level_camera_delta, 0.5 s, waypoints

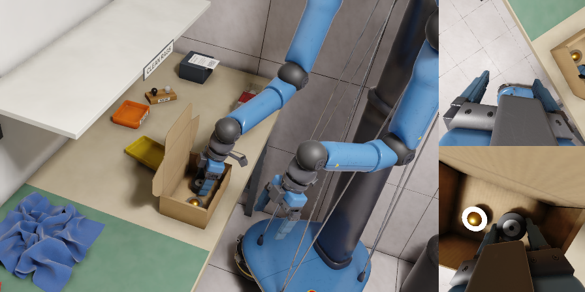R 58 1059 1070, -26 97 -4, -17 0 99, 58. L 235 943 835, -31 94 -15, -44 0 90, 94. Base. Camera 1085, 7 64 76, 99 -11 0

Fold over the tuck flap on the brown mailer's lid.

R500502501499500501510 L500500500 B500500500
